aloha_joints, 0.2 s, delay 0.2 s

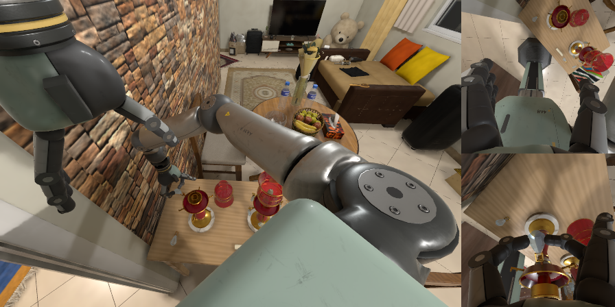R joints 86 8 -119 59 -69 18 -143, 574 -109 173, -17 -3 -99, 28 -96 -2, 20, tips 0 -21 129, 23 90 140, 0 16 130, -23 91 139. L joints 153 10 -97 106 -73 61 -79, 336 -27 671, 0 0 -100, 0 -100 0, 126, tips 0 76 145, 23 -74 147, 0 -74 147, -23 -74 147. Torso joints 853. Base. Camera 117 -50 858, 52 -42 -74, -63 -78 0
[2.669, 0.176, -1.693, 1.844, -1.282, 1.057, -1.378, 1.00, 0.000, 0.076, 0.145, 0.023, -0.074, 0.147, 0.000, -0.074, 0.147, -0.023, -0.074, 0.147, 1.493, 0.134, -2.083, 1.029, -1.202, 0.306, -2.494, 0.15, 0.000, -0.021, 0.129, 0.023, 0.090, 0.140, 0.000, 0.016, 0.130, -0.023, 0.091, 0.139, 0.853, 0.000, 0.000, 0.000]

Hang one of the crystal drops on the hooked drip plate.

[2.669, 0.177, -1.693, 1.845, -1.282, 1.056, -1.378, 1.00, 0.000, 0.076, 0.145, 0.023, -0.074, 0.147, 0.000, -0.074, 0.147, -0.023, -0.074, 0.147, 1.459, 0.132, -2.096, 1.020, -1.171, 0.282, -2.492, 0.03, 0.000, -0.018, 0.127, 0.023, 0.092, 0.139, 0.000, 0.011, 0.128, -0.023, 0.091, 0.139, 0.853, 0.000, 0.000, 0.000]
